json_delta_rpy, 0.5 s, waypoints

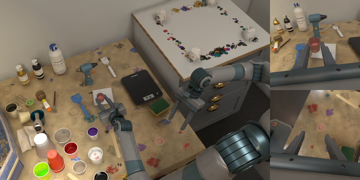R 432 197 144, -12 43 -89, 96 26 0, 66. L 755 452 96, 96 4 -29, 4 -100 0, 35. Camera -186 712 1391, 56 -27 -79, -45 -89 -1

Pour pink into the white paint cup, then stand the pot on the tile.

{"right": {"position": {"x": 0.0, "y": 0.1, "z": -0.3}}, "left": {"position": {"x": 61.4, "y": -31.5, "z": -57.4}, "rotation": {"roll": -0.1, "pitch": 0.0, "yaw": -2.1}, "grip": 0.24}}
